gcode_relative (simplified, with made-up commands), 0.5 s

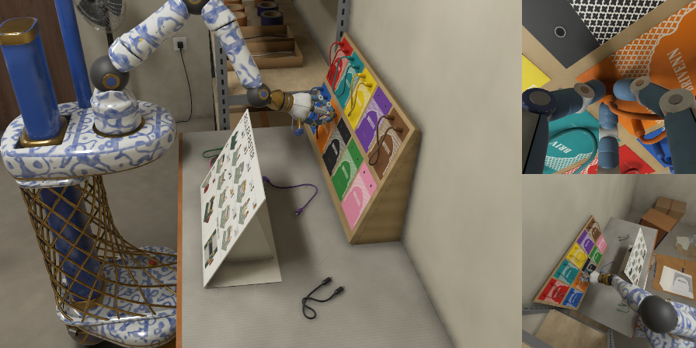R 719 -52 171, 91 12 -39, -27 89 -37, 11, tips 0 -12 146, 12 7 146, -13 7 146. Base. Camera 318 -1474 963, 10 81 -57, 99 -13 -1

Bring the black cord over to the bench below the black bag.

G91 G1 X-41.7 Y-7.8 Z22.5 A-2.5 B0.8 C1.4 S19.2
M100 (thumb) 0.0 -4.7 0.1
M100 (index) 4.6 2.3 0.3
M100 (middle) -3.8 1.9 0.4
